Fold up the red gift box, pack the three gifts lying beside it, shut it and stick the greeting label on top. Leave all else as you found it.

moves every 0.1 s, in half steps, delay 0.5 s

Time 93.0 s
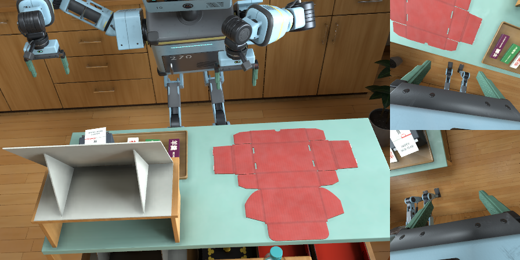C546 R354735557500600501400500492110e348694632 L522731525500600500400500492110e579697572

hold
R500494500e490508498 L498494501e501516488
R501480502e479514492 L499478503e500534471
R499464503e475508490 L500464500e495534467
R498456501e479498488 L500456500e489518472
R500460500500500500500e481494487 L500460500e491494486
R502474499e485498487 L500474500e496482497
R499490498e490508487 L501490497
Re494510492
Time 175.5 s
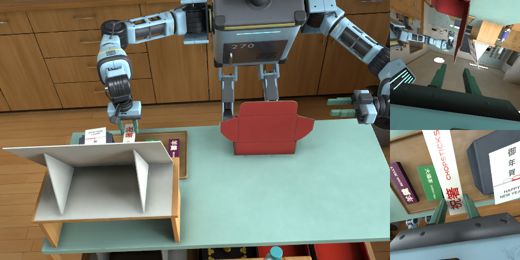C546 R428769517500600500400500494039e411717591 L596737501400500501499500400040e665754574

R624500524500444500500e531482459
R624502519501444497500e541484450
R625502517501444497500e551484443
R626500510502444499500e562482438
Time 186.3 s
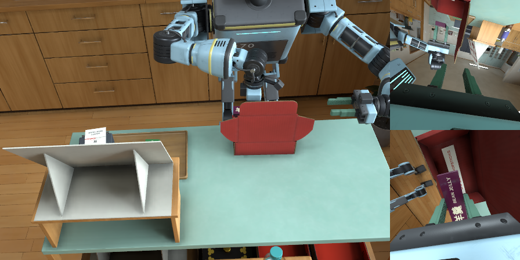C546 R541764523499600500497500400040e471708549 L596738501400500501499500400040e665753574

R498500501
R497506499
R499532498
R499562498
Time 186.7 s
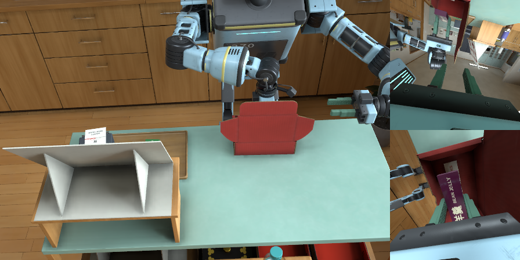C546 R546770521500600500499500400040e474711548 L596737501400500501499500400040e665753574

R499576498
R499572498e502534495
R500552500
R500530500
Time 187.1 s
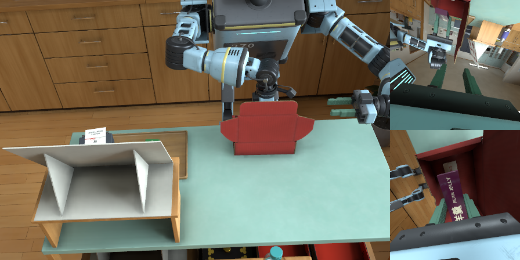C546 R546773521500600500499500400040e474713548 L596737501400500501499500400040e665753574

R500514500
R500508500
hold
R500500500500500500516
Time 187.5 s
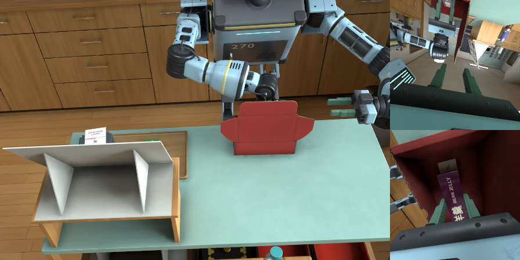C546 R546788521500600500499500400040e475720547 L596738501400500501499500400040e665753574

hold
hold
hold
hold
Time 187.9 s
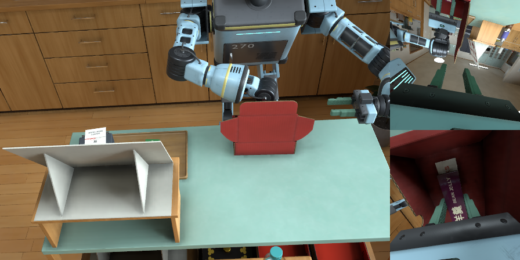C546 R546790521500600500499500400040e475721546 L596737501400500501499500400040e665753574

hold
R502458504
R501416506
R494400507e493442510
R486406507
R460422505
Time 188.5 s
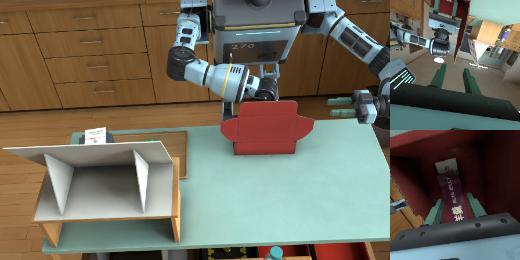C546 R546790521500600500499500400056e475721546 L596737501400500501499500400040e665753574

R435446506
R412472506
R402490504501500502528e413496527
R400498503501504502500e416494533
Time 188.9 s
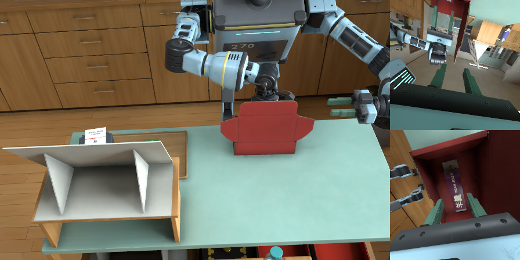C546 R545771522500600500499500400056e473711548 L596737501400500501499500400040e665753574

R401500505501512502500
R401500505500534500500
R401500505500554500500
R401500505500564500500e428500549
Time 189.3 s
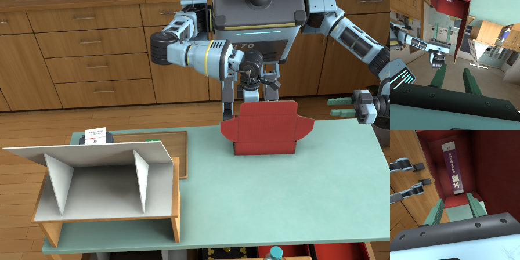C546 R527763523500600500499500400062e457708553 L596737501400500501499500400040e665753574

R400502503500566500500
R401502496500566500500
R402506488503564501500
R403508477502566499500
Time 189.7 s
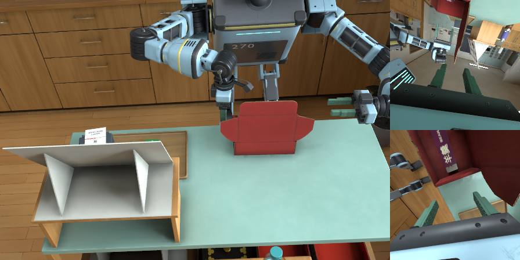C546 R506763525500600500476500403084e439709562 L596737501400500501499500400040e665753574

R405512472500566500500e469508532
R407514466500564500500e475506527
R410512463500564500500e480508523
R410514463500564500500
